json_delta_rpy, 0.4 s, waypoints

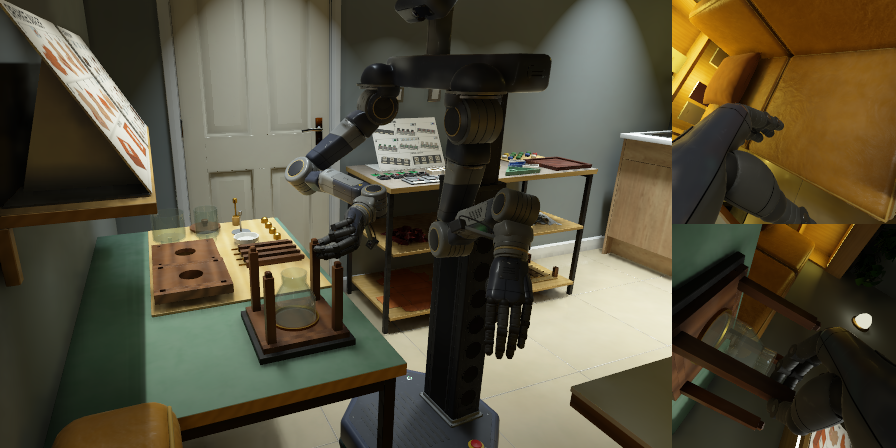R 418 127 154, 97 -4 -22, 3 100 -3, 13, tips 15 32 124, 24 60 125, 6 59 125, -10 43 56, -22 42 51. L 223 482 86, 0 0 -100, -70 -72 0, 96, tips 15 12 123, 21 -106 124, 4 -106 125, -13 -107 122, -28 -104 102. Base. Camera 810 1046 547, -41 -86 -32, -90 43 0

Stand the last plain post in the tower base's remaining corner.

{"right": {"position": {"x": 0.0, "y": -0.1, "z": -1.2}, "rotation": {"roll": -0.1, "pitch": 0.1, "yaw": 0.0}, "grip": 0.22, "thumb": {"thumb_x": -0.4, "thumb_y": -5.4, "thumb_z": 0.3}, "index": {"index_x": -0.1, "index_y": 4.8, "index_z": 0.2}, "middle": {"middle_x": 0.1, "middle_y": 4.8, "middle_z": 0.2}, "ring": {"ring_x": -0.2, "ring_y": 0.3, "ring_z": 0.0}, "little": {"little_x": 0.3, "little_y": 0.0, "little_z": -0.1}}, "left": {"position": {"x": 0.2, "y": -0.1, "z": -0.1}, "rotation": {"roll": 0.1, "pitch": 0.1, "yaw": 0.0}}, "base": {"forward": 0.1, "left": 0.0, "turn_left": 0.0}}
